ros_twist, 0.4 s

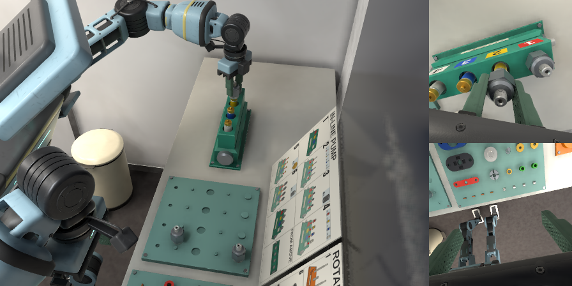R 423 -280 378, 0 0 -100, 0 -100 0, 110. L 545 509 164, 0 -1 -100, 51 86 -1, 33. Base. Camera 675 -589 982, -13 71 -69, 99 17 -1

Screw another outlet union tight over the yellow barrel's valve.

right_twist: {linear: {x: 0.000, y: 0.000, z: 0.000}, angular: {x: 0.00, y: 0.00, z: 0.00}}
right_gripper: {position: 0.110}
left_twist: {linear: {x: 0.000, y: 0.001, z: -0.066}, angular: {x: 0.02, y: 0.02, z: 0.00}}
left_gripper: {position: 0.023}
cmd_vel: {linear: {x: 0.000, y: 0.000}, angular: {z: 0.000}}
